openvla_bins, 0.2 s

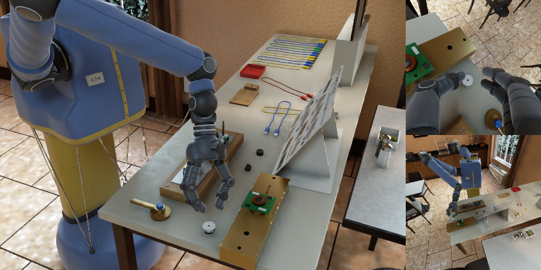R 17 179 1070, 6 100 -2, -90 5 -44, 35, tips 0 -29 177, 15 28 178, -15 28 178. Base. Camera 816, -1 -85 -52

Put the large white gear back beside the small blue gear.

128 149 141 120 114 116 58 128 128 128 128 128 128 128 128 128 128 128 128
